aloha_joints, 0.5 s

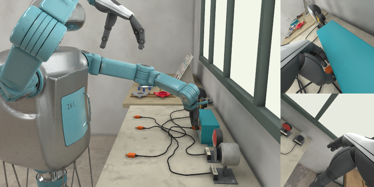R joints 129 38 -62 111 96 -115 74, 379 -158 477, 0 0 -100, 100 0 0, 96, tips 15 -12 123, 21 106 124, 4 106 125. L joints 81 30 -87 68 47 -103 140, 589 334 58, 17 5 -98, 16 -99 -3, 31, tips 14 -24 124, 21 -70 126, 3 -69 125. Torso joints 321. Base. Camera 616 -950 533, -22 95 -24, 97 22 -2
[1.413, 0.526, -1.523, 1.190, 0.819, -1.804, 2.442, 0.32, 0.014, -0.024, 0.124, 0.021, -0.070, 0.126, 0.003, -0.069, 0.125, 2.249, 0.661, -1.074, 1.940, 1.675, -2.010, 1.287, 1.00, 0.015, -0.012, 0.123, 0.021, 0.106, 0.124, 0.004, 0.106, 0.125, 0.321, 0.000, 0.000, 0.000]

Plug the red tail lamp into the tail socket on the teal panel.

[1.470, 0.839, -1.512, 1.695, 0.788, -1.757, 2.218, 0.38, 0.015, -0.021, 0.124, 0.021, -0.073, 0.125, 0.004, -0.072, 0.125, 2.250, 0.660, -1.074, 1.940, 1.675, -2.010, 1.289, 1.00, 0.015, -0.012, 0.123, 0.021, 0.106, 0.124, 0.004, 0.106, 0.125, 0.321, 0.000, 0.000, 0.000]
